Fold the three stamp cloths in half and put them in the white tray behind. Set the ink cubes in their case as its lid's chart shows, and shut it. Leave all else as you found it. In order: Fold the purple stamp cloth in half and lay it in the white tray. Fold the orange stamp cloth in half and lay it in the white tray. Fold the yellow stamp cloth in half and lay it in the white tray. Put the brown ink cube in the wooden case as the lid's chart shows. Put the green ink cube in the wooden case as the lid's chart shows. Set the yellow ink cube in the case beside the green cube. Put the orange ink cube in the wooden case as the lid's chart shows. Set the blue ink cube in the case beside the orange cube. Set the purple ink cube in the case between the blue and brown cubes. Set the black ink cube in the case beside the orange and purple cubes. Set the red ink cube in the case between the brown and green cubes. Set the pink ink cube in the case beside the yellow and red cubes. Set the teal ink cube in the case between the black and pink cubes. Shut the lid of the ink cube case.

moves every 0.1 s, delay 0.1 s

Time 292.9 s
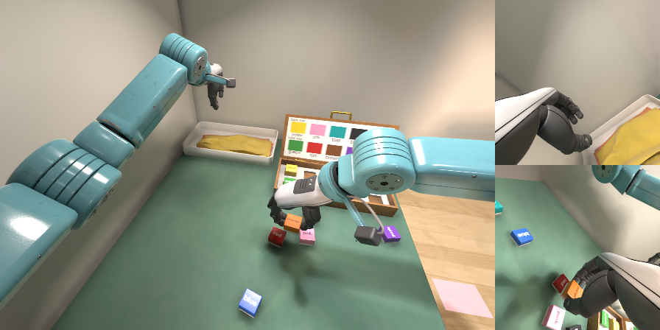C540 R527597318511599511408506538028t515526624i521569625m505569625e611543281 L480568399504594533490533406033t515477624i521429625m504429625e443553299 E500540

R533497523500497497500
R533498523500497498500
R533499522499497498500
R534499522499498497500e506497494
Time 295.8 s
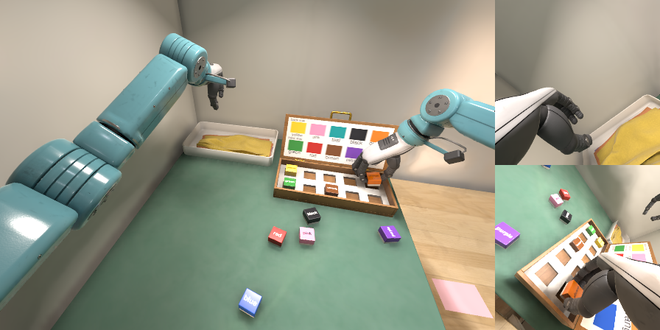C540 R587605357524596511405521522028t515526624i521569625m505569625e611546281 L480568399504594533490533406033t515477624i521429625m504429625e443553299 E500540

R500504500
R500503500
hold
hold
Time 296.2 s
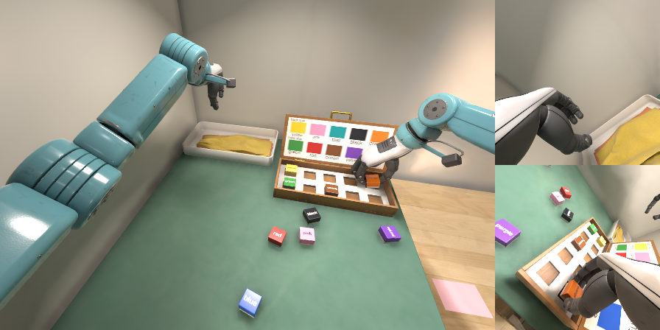C540 R587607357524596511405521522028t515526624i521569625m505569625e610547281 L480568399504594533490533406033t515477624i521429625m504429625e443553299 E500540

R500500500
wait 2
Rt500503500i500498500m500499500
Rt500501500i500500501m500499500
Rt500499500i500501500m500501500
Rt500499500i500502500m500502500
Rt500499500i500503500m500502500
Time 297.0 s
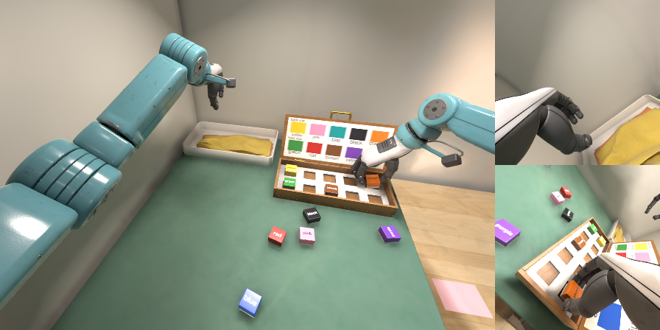C540 R587607357524596511405521522030t515525625i521569626m505570626e610548281 L480568399504594533490533406033t515477624i521429625m504429625e443553299 E500540

Ri500502500
Ri500502500
hold
Ri500502500
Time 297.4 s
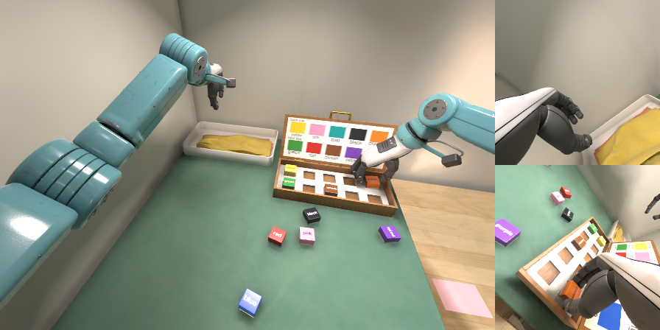C540 R587607357524597511405521522033t515524625i521571626m504572626e610548281 L480568399504594533490533406033t515477624i521429625m504429625e443553299 E500540

hold
Ri500502500
hold
Ri500502500
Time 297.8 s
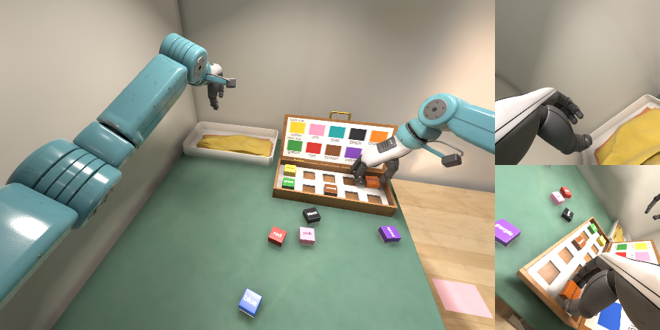C540 R587607357524597511405521522033t515524625i521572625m504572626e610548281 L480568399504594533490533406033t515477624i521429625m504429625e443553299 E500540

hold
hold
R500497500
R499492499t500499500
